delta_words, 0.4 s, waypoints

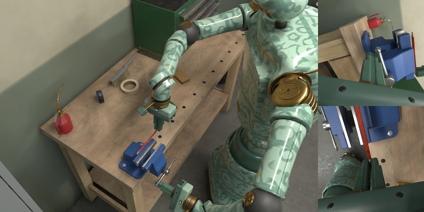R -19 843 657, -7 99 -11, -83 0 56, 5. L -19 965 483, -83 1 56, 28 -87 42, 0. Camera 986, -1 74 67, 100 2 0

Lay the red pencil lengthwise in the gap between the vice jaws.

R right 10 down 1 near 27 tipaway 0 close 5 L right 0
